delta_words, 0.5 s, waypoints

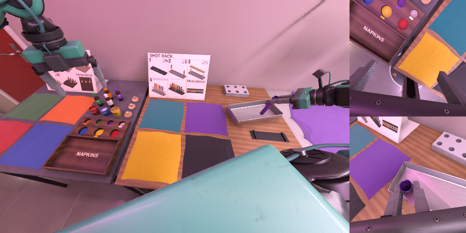R 488 389 427, -53 64 56, 73 0 68, 19. L -291 226 307, 0 100 0, 94 0 35, 110. Base. Camera 1419, 0 77 64, 100 0 0

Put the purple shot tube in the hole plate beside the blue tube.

R right 68 down 3 near 185 ccw 28 close 4 L right 0 B500500500
